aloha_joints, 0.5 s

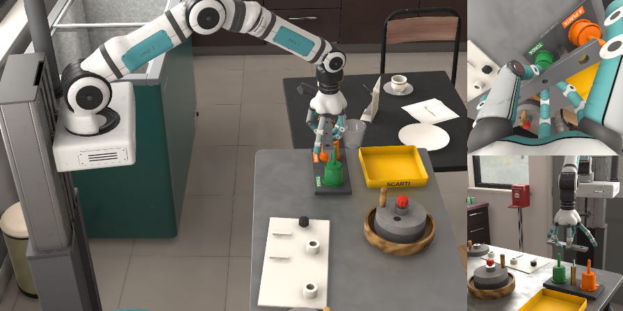R joints -10 58 67 0 56 21, 726 116 182, -1 -1 -100, 98 -19 0, 33, tips 0 -21 146, 106 -34 134, 16 21 147, -16 21 147, -106 -34 134. Torso joints 870. Base. Camera 282 -1619 1340, 8 82 -57, 99 -12 -4
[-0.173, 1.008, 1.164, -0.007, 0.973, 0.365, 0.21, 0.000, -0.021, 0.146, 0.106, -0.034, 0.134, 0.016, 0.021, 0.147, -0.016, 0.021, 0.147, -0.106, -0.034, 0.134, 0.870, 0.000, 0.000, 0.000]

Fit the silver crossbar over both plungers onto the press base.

[-0.220, 1.147, 0.943, -0.006, 1.047, 0.377, 0.12, 0.000, -0.009, 0.140, 0.106, -0.034, 0.134, 0.009, 0.011, 0.142, -0.009, 0.011, 0.142, -0.106, -0.034, 0.134, 0.870, 0.000, 0.000, 0.000]
